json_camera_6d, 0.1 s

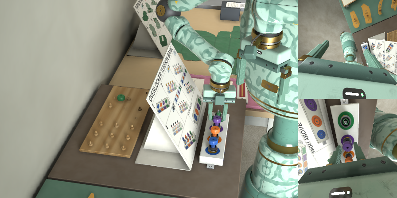R 244 63 1779, 0 85 53, 100 3 -5, 38. L 267 -25 1193, 1 85 53, -66 -39 64, 110. Base. Camera 1080, -1 -85 -53
{"right": {"position": [0.244, 0.063, 1.779], "rotation": [0.063, -0.530, 0.846, 0.998, 0.033, -0.054], "gripper": 0.038}, "left": {"position": [0.267, -0.025, 1.193], "rotation": [-0.750, 0.354, -0.559, -0.661, -0.393, 0.639], "gripper": 0.110}, "base": [0.000, 0.000, 0.000]}

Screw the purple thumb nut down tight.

{"right": {"position": [0.245, 0.063, 1.779], "rotation": [0.261, -0.514, 0.817, 0.965, 0.138, -0.222], "gripper": 0.021}, "left": {"position": [0.267, -0.025, 1.193], "rotation": [-0.750, 0.354, -0.559, -0.661, -0.394, 0.639], "gripper": 0.110}, "base": [0.000, 0.000, 0.000]}
